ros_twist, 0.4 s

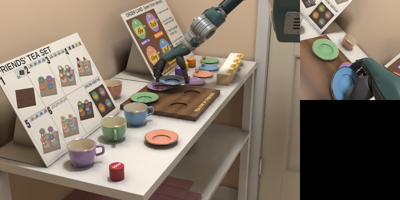R 412 -419 842, 4 -1 -100, 100 -3 4, 93, tips 16 -11 123, 21 97 125, 4 98 125, -13 92 122, -28 92 108. Base. Camera 207 1291 1433, 15 -92 -36, -99 -16 -2

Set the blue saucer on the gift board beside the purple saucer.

twist: {linear: {x: -0.098, y: 0.035, z: -0.001}, angular: {x: 0.01, y: 0.00, z: -0.24}}
gripper: {position: 0.079}
thumb: {thumb_x: 0.000, thumb_y: 0.000, thumb_z: 0.000}
index: {index_x: 0.000, index_y: 0.000, index_z: 0.000}
middle: {middle_x: 0.000, middle_y: 0.000, middle_z: 0.000}
ring: {ring_x: 0.000, ring_y: 0.000, ring_z: 0.000}
little: {little_x: 0.000, little_y: 0.000, little_z: 0.000}
cmd_vel: {linear: {x: 0.000, y: 0.000}, angular: {z: 0.000}}
